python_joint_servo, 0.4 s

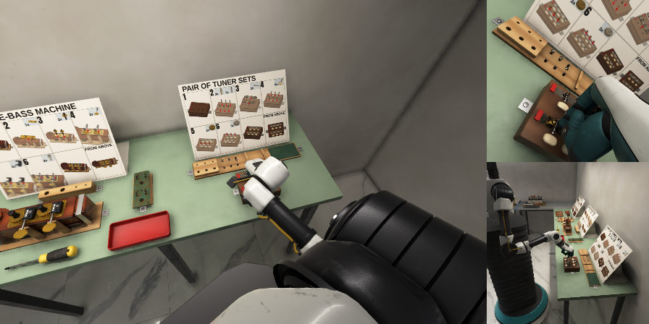R joints -13 19 113 -1 -66 32, 376 -347 72, 0 -1 -100, 92 -38 0, 0, tips 22 44 81, 17 48 124, 6 44 74, -10 40 66, -23 38 60. Torso joints 451. Base. Head -38 52. Camera 49 -50 747, 49 -38 -78, -62 -79 0
arm.servo_j([-0.233, 0.328, 1.970, -0.018, -1.157, 0.566])
arm.gripper.move(0.000)
arm.move_thumb(0.022, 0.044, 0.081)
arm.move_index(0.017, 0.048, 0.124)
arm.move_middle(0.006, 0.044, 0.074)
arm.move_ring(-0.010, 0.040, 0.066)
arm.move_little(-0.023, 0.038, 0.060)
torso.move(0.451)
base.move(0.000, 0.000, 0.000)
head.move(-0.666, 0.899)

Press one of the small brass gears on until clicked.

arm.servo_j([-0.223, 0.277, 1.918, -0.054, -1.114, 0.543])
arm.move_thumb(0.021, 0.044, 0.080)
arm.move_index(0.017, 0.048, 0.125)
arm.move_middle(0.006, 0.043, 0.075)
arm.move_little(-0.022, 0.039, 0.061)
